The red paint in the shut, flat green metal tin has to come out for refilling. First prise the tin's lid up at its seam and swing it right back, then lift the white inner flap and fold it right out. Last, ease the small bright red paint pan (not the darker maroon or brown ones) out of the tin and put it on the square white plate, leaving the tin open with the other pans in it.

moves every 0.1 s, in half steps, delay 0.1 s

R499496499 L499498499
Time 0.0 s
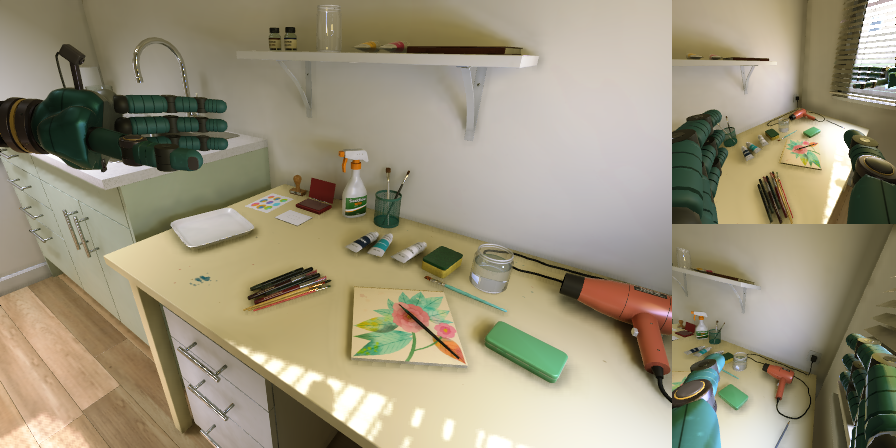C527 R607531299532507595593478470202t500381732i537616735m500616735r463616735e559417199 L443538394599510513513501401202t500620732i537383734m500383734r463383734e330421380

R497498500
R494502505500498503500
R488510516498496507500 L497496500
R482518527495494513500
R476528536494492517500
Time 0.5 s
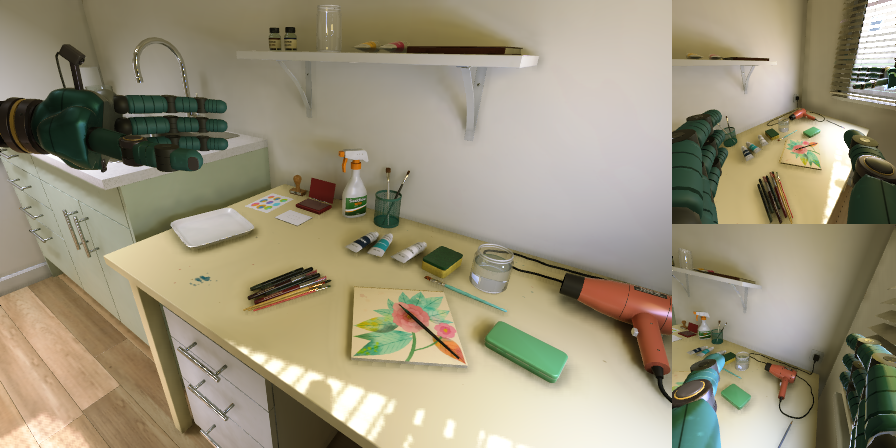C527 R606533301529509595594482473202t500381732i537616735m500616735r463616735e559417201 L443538394599510513513501401202t500620732i537383734m500383734r463383734e330421380

R468536542489490521500
R461544549486488523500e506500527
R455550555483488526500e506500530
R449556557480488529500e505500538
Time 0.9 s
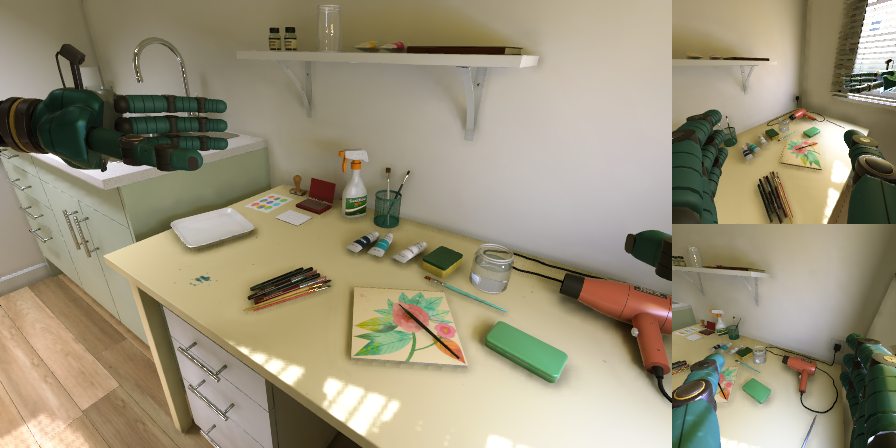C527 R598543311519520596598496481202t500381732i537616735m500616735r463616735e561418207 L443538394599510513513501401202t500620732i537383734m500383734r463383734e330421380

R442562558476488533500e505496547
R439566558473490533500e505494553
R440568552469492531500e503494557
R438570548465492530500e500492557
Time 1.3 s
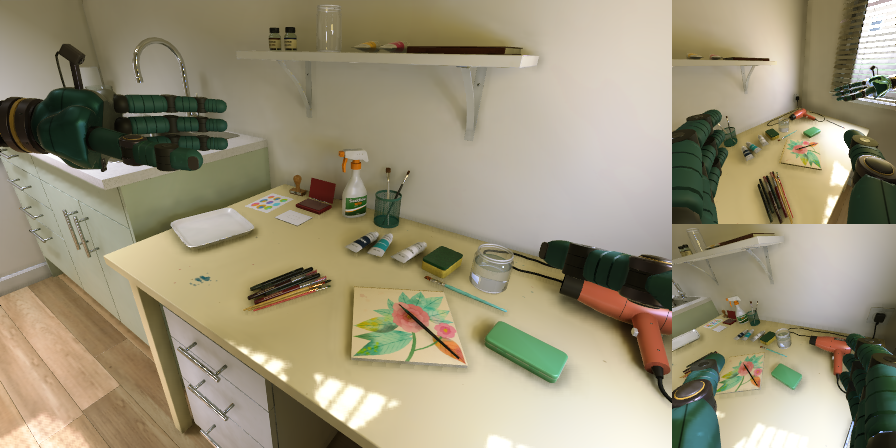C527 R585558324503538592598519489202t500381732i537616735m500616735r463616735e563419217 L443538394599510513513501401202t500620732i537383734m500383734r463383734e330421380

R441568543462494527500e497490559
R447568537459498524500e496490566
R452564530458502519500e494490568
R461558525457506515500e491490568
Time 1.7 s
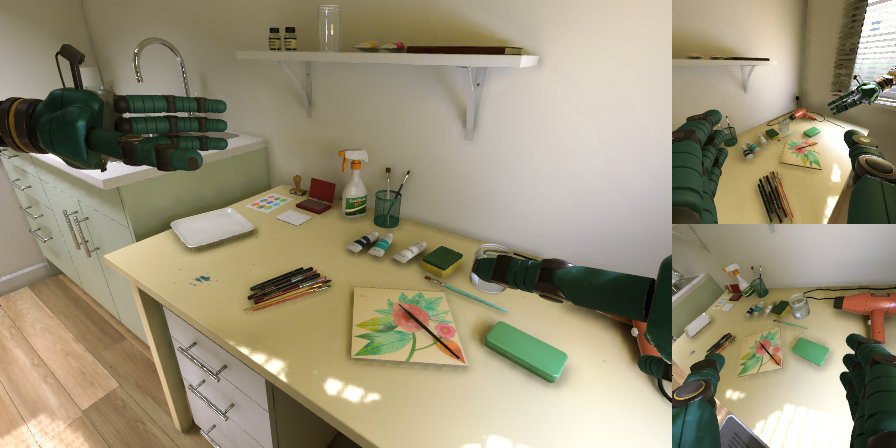C527 R573576333490561579592536484202t500381732i537616735m500616735r463616735e563419230 L443538394599510513513501401202t500620732i537383734m500383734r463383734e330421380

R471552521457510509500e490490569
R481546520460512504500e488492567
R489536521462514500500e486492567
R498528518465516497500e483492570
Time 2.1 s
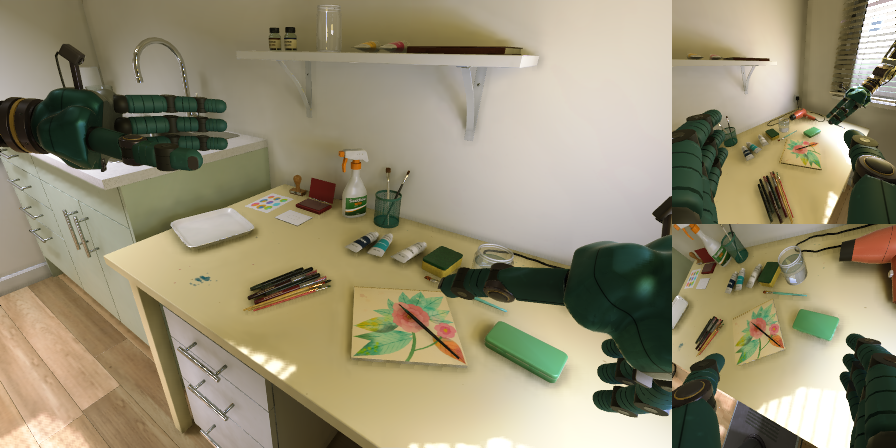C527 R567589338490580559587536466202t500381732i537616735m500616735r463616735e561417243 L443538394599510513513501401202t500620732i537383734m500383734r463383734e330421380

R505518520471518492500e483492567
R510512520474518489500e483496562
R513504520477518486500e483498556
R519494523482518484500e482498552
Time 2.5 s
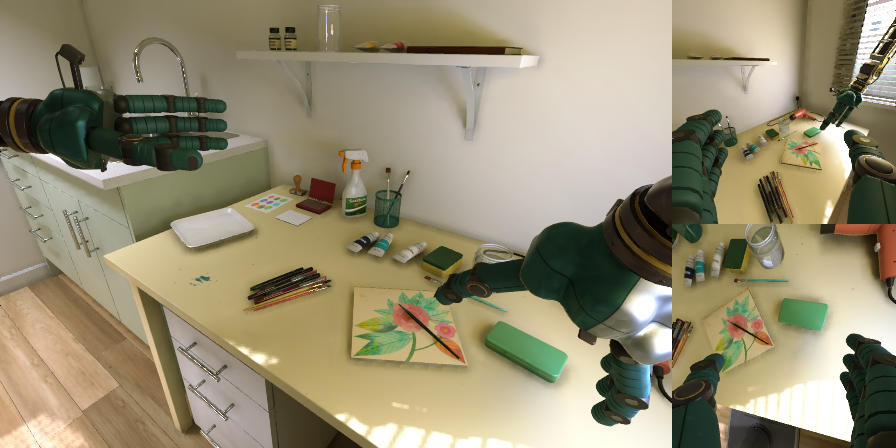C527 R568593341500590543583524449202t500381732i537616735m500616735r463616735e558416253 L443538394599510513513501401202t500620732i537383734m500383734r463383734e330421380

R527488530485520481500e482498552
R521484529489520483500e481498550
R517484525494516484500e486500538
R515484522496512487500e489502532
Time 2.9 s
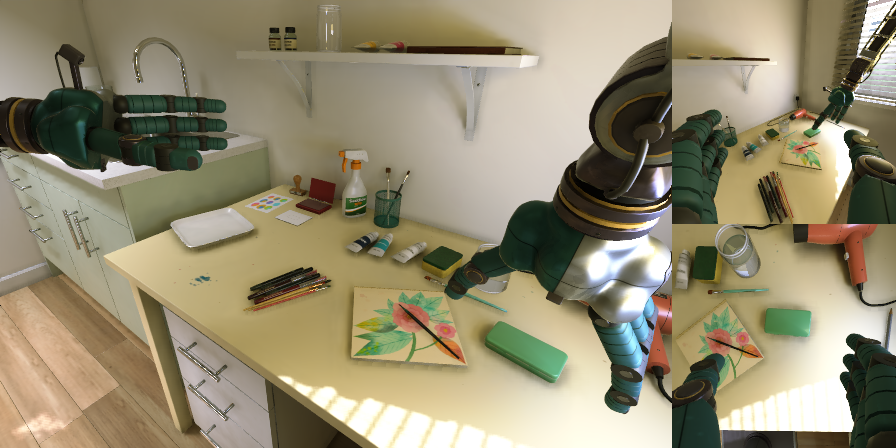C527 R574592346515594531576509436202t500381732i537617735m500617735r463617735e553415263 L443538394599510513513501401202t500620732i537383734m500383734r463383734e330421380

R513484518498510489500e492502527
R511484515499508490500e493506522
R507488510500506492500e495504515
R504492504502504496500
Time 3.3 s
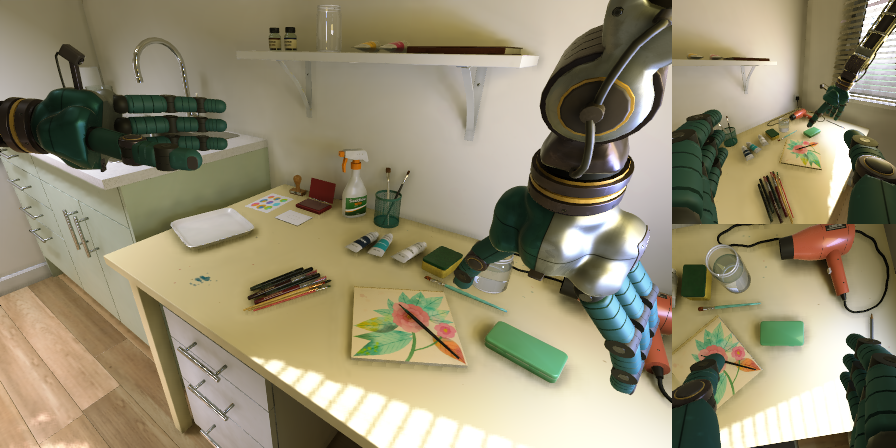C527 R577589351527593527570501429202t500381732i537617735m500617735r463617735e551414269 L443538394599510513513501401202t500620732i537383734m500383734r463383734e330421380

hold
hold
hold
hold
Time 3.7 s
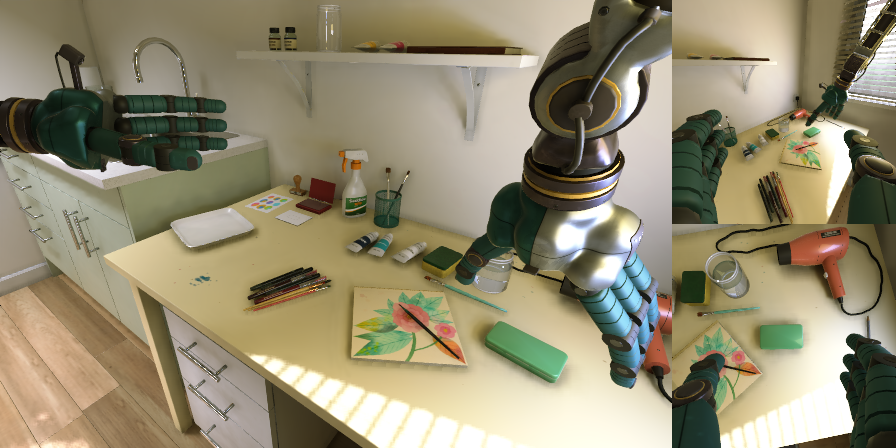C527 R577589352528592527569500428202t500381732i537617735m500617735r463617735e551414269 L443538394599510513513501401202t500620732i537383734m500383734r463383734e330421380

hold
R500496497
R500494494
hold
hold
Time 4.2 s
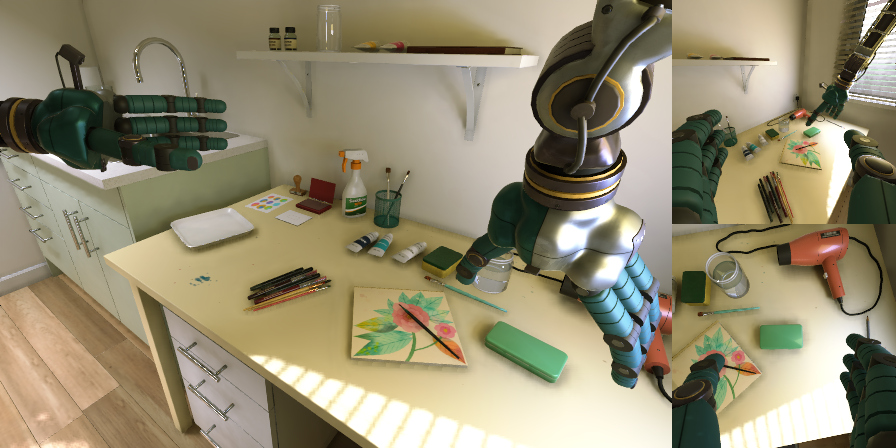C527 R578588351528592527569500428202t500381732i537617735m500617735r463617735e551414268 L443538394599510513513501401202t500620732i537383734m500383734r463383734e330421380

hold
Ri500502499r500502499
Ri500514494r500514494
Ri500528487r500528487
Ri500534482r500534482
Ri500528483r500528483
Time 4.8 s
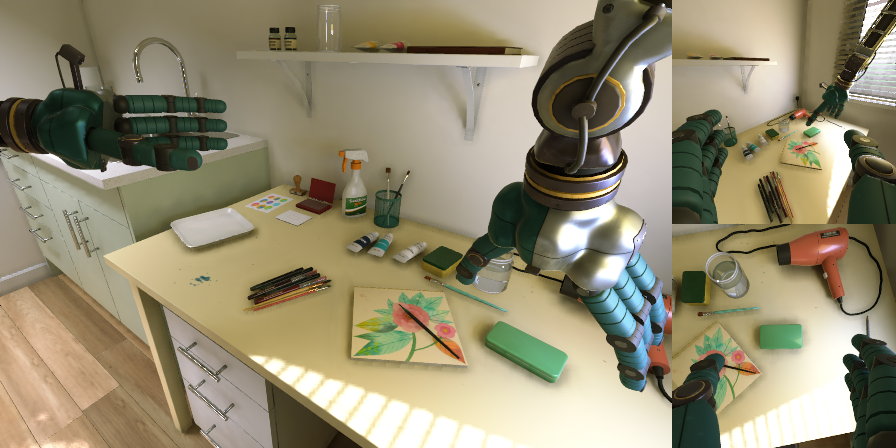C527 R578588351528592527569500428202t500381732i537636726m500617735r463636726e551414268 L443538394599510513513501401202t500620732i537383734m500383734r463383734e330421380

Ri500520485r500520485
Ri500513489r500513489
hold
hold
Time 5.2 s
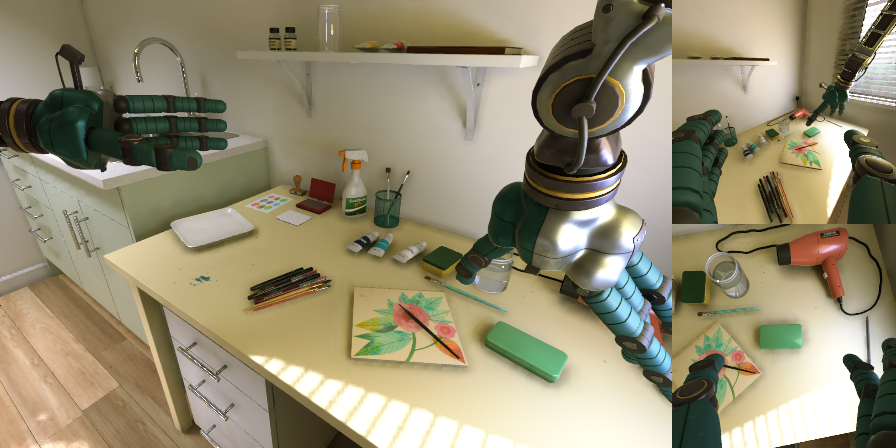C527 R578588351528592527569500428202t500380732i537662709m500617735r463662709e551414268 L443538394599510513513501401202t500620732i537383734m500383734r463383734e330421380

R499500499t500505500m500495500
R500504500t500511500m500490500
R503508500499500501500t500511500m500489500
R504512502t500510500m500489500
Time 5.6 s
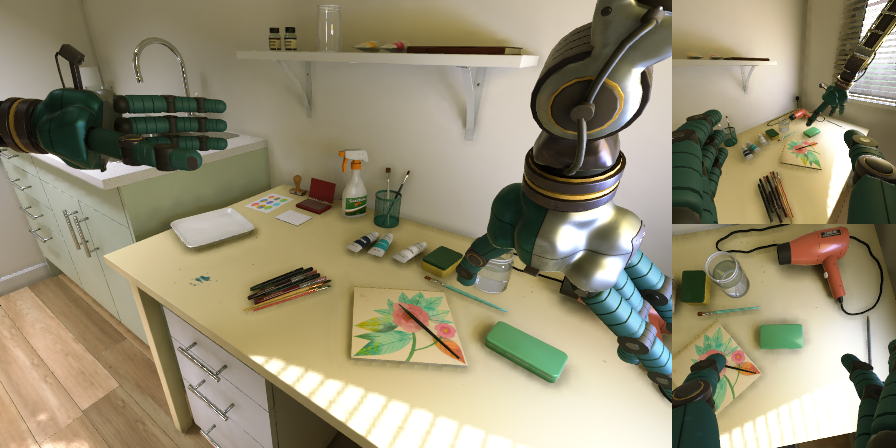C527 R577589352528592527570500428197t500385732i537664707m500611735r463664707e551414269 L443538394599510513513501401202t500620732i537383734m500383734r463383734e330421380

R504516504t500508500m500489500
R503518506499500501500t500506500m500489500
R504518504t500506499m500489499
R505518506499498501500t500506499m500489499
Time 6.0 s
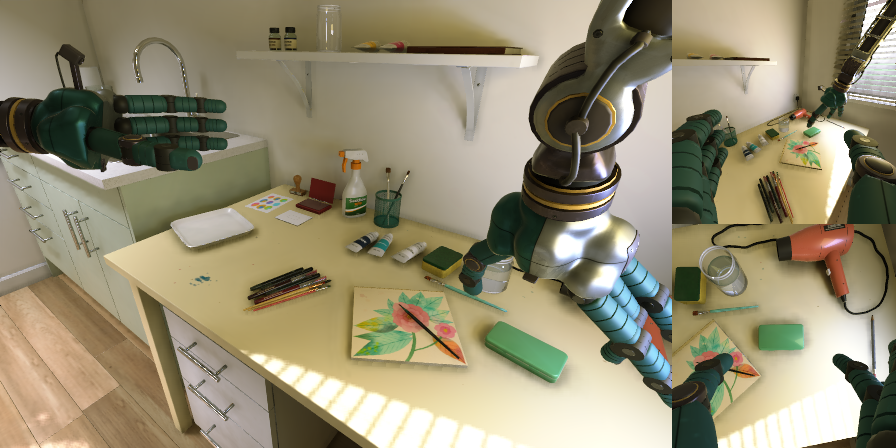C527 R579593353527593526570500428169t500397733i537664706m500595735r463664707e551418273 L443538394599510513513501401202t500620732i537383734m500383734r463383734e330421380

R504520504t500507500m500489500
R505518506499500501500t500508500m500494500
R504518504499500501500t500509500m500496501
R504520504t500509500m500498500
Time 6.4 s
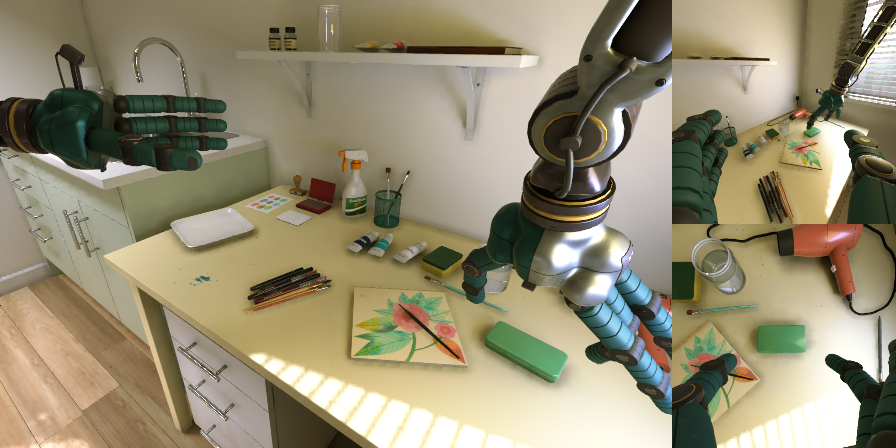C527 R580598355525594525570500429150t500405732i537664706m500584734r463664706e551422276 L443538394599510513513501401202t500620732i537383734m500383734r463383734e330421380

R506520503499500501500t500500499m500498500
R506518503t500502500i500497503m500490500r500497503
R504518504499498501500t500500499i500501500m500499500r500501500
R504518504t500506500m500502500
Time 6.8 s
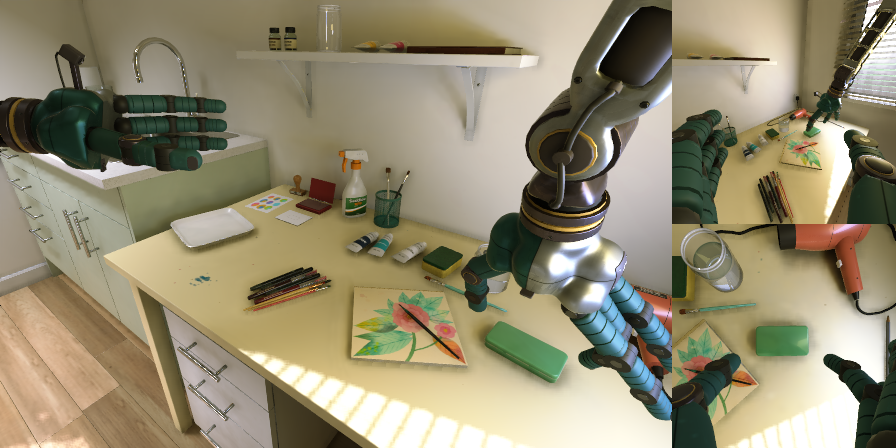C527 R581604356524594523570500429141t500409732i537663707m500578735r463663707e552426280 L443538394599510513513501401202t500620732i537383734m500383734r463383734e330421380

R505518506499500501500i500501499r500501499
R504518504
R504516504i500503497r500503497
R503514503500500500500
